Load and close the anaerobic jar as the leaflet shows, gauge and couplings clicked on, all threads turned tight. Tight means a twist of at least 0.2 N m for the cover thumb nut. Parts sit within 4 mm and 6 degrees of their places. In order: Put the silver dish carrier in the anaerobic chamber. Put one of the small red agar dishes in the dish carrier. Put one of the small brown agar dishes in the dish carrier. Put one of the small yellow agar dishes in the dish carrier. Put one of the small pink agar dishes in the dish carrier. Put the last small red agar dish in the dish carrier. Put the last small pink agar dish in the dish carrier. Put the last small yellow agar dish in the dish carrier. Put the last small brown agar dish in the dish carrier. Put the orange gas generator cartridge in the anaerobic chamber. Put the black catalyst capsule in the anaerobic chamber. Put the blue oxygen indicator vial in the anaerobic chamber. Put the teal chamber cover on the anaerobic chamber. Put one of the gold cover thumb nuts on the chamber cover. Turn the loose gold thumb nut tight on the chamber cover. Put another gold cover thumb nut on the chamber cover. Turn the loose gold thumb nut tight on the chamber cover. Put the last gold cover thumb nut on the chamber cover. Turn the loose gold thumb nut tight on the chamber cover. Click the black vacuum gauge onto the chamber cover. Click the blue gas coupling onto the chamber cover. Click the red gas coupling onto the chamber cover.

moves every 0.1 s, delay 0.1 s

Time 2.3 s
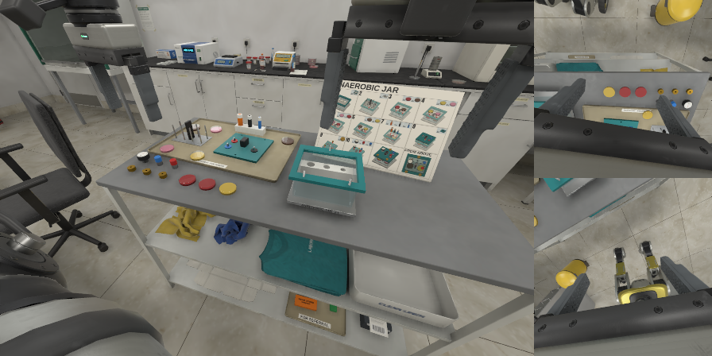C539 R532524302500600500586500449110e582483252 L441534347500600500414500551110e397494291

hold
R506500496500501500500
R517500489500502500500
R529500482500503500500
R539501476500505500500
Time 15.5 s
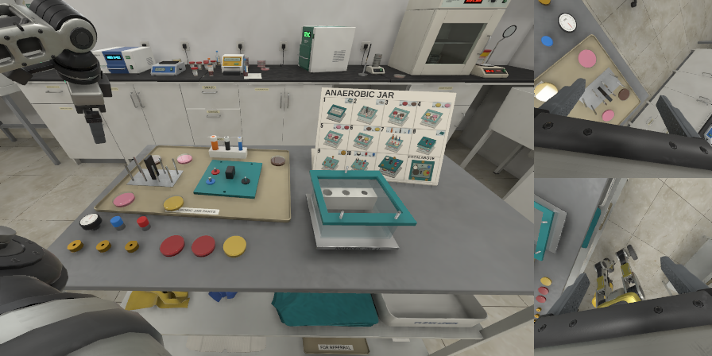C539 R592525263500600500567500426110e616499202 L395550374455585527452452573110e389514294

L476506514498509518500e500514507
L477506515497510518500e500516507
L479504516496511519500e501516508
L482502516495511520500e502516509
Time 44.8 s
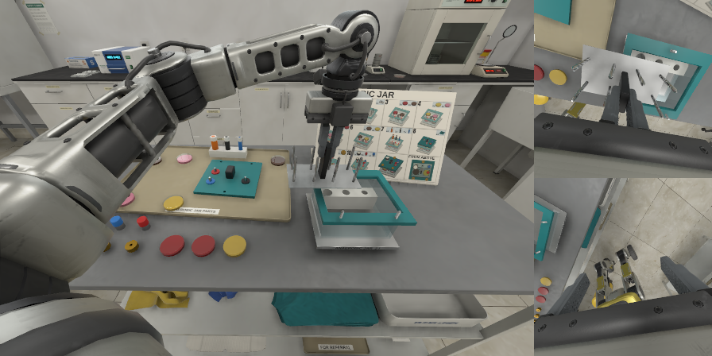C539 R591525263500600500567500426110e616499202 L538560350500600500600500498012e469520335

L542507485500499499500
L526511491
L511508497
hold
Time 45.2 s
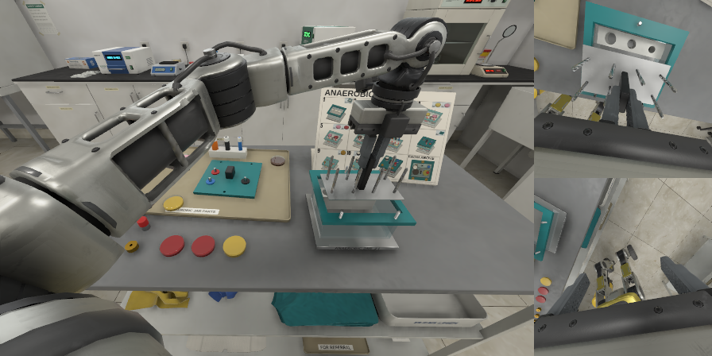C539 R592525263500600500567500426110e616499202 L557563343500600500600500499012e487521330

L500499500
hold
L500501500
L499509500500501500500
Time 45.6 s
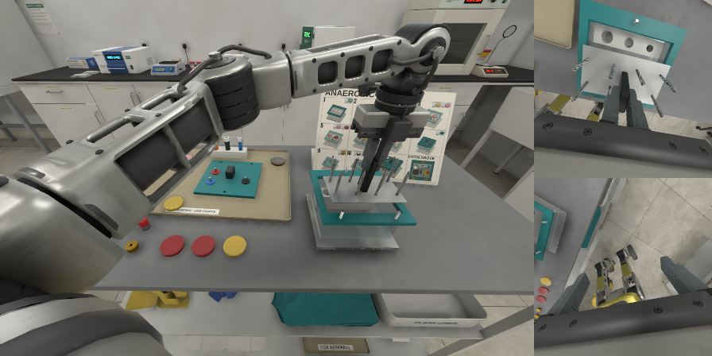C539 R592525263500600500567500426110e616499201 L558564343500600500600500499012e487521329

L499518500499501501500
L499523500499501501500
L500525500
L500526500
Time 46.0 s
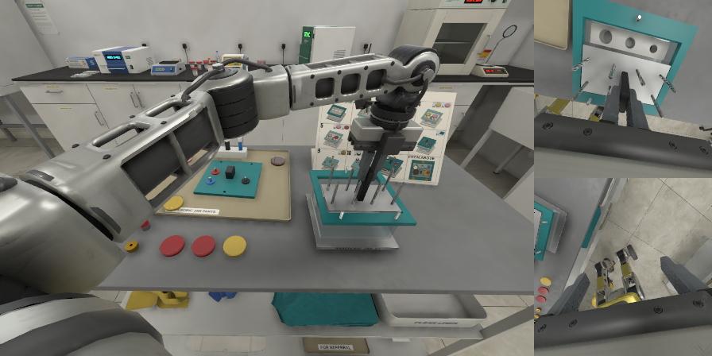C539 R591525263500600500567500426110e616499201 L557571343499600499600501497012e487524330

L500526500
L500525499
L500525499
L500525500
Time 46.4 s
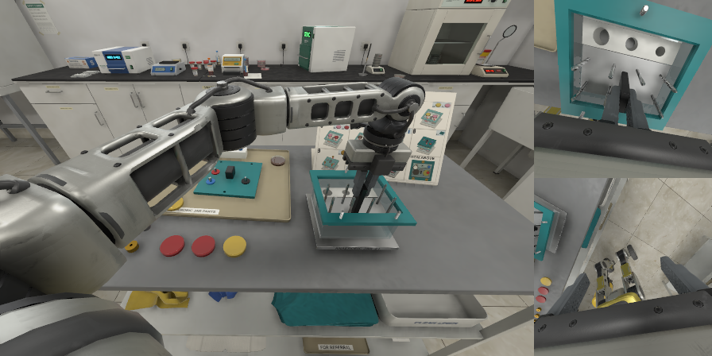C539 R592525263500600500567500426110e616499201 L557584342499600500600501497012e487530331

L500523500
L500517500
L500511500
L500505500
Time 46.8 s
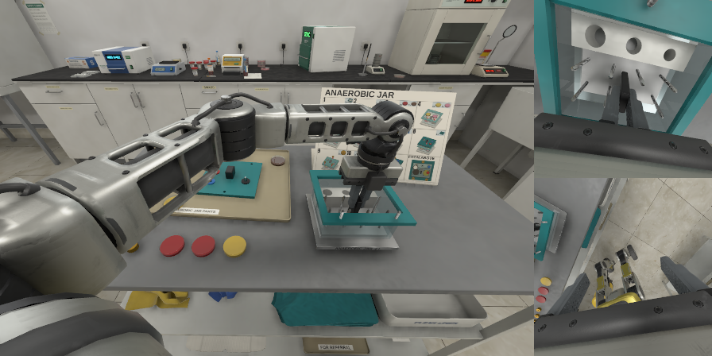C539 R592525263500600500567500426110e616499201 L557593342499600500600501497012e487535331

hold
hold
L500501500500500500538
hold
hold
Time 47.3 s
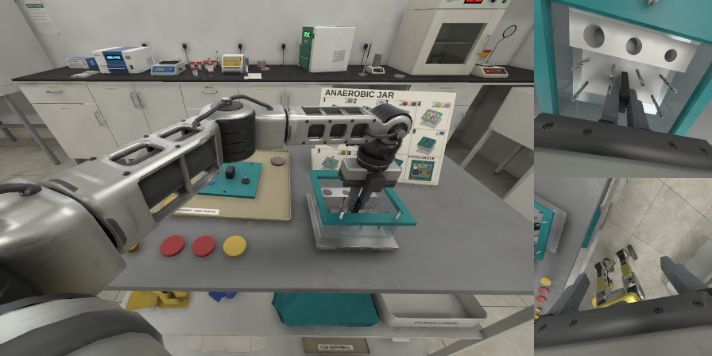C539 R592525263500600500567500426110e616499201 L558593343500600500600500497026e487536331

hold
hold
hold
L500487500500500500522
L499474500
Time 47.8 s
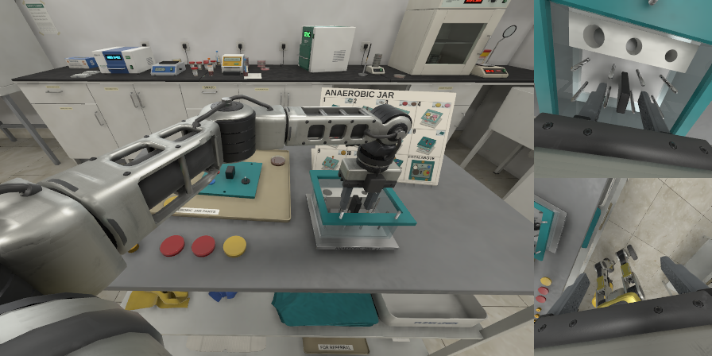C539 R592525263500600500567500426110e616499201 L557593343499600500600501497050e487536331

L498464500500501500500
L494463499500504500500
L479470496500508500500
L461482494500513500500
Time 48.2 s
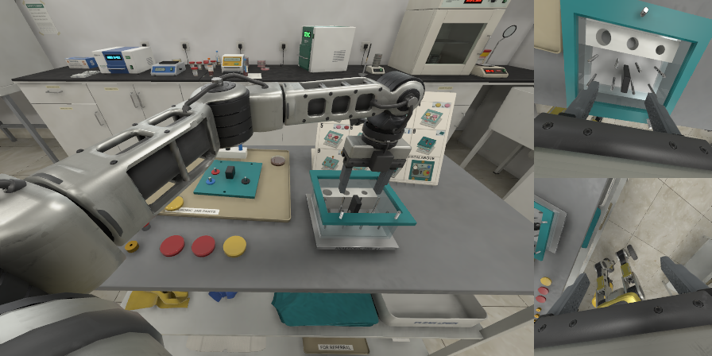C539 R591525263500600500567500426110e616499201 L555578342500600500600500493072e485529331

L446494492500518500500
L439504490500521500500
L436511490499524500500
L436515491499526501500
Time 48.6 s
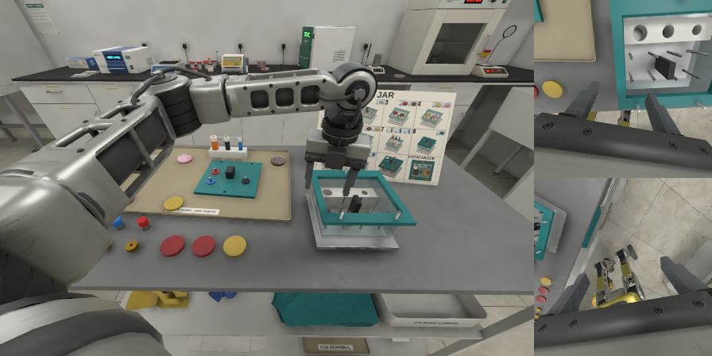C539 R592525263500600500567500426110e616499201 L532576339501600501594500466072e463528337

L437518492499527501500
L438520493500527501500
L438522493500527500500
L438523493499527500500
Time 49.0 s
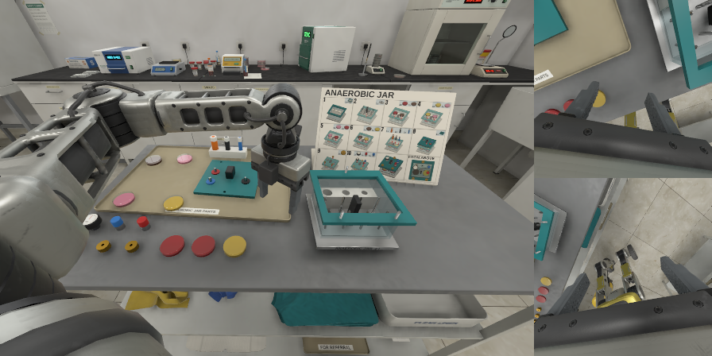C539 R592525263500600500567500426110e616499201 L508583336500600501577500436072e436532336

L439523492499526501500
L441523491500525501500
L443524487500523500500
L447524485500520500500
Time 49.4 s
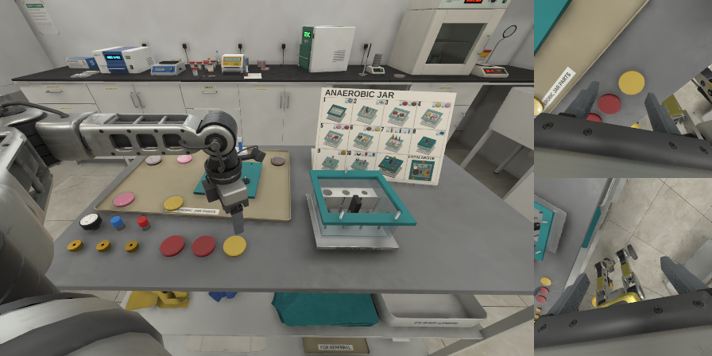C539 R592525263500600500567500426110e616499201 L478594332500600500542500409072e410536323

L459522487500515501500
L473517491500510501500
L487510495
L496503498500501500500
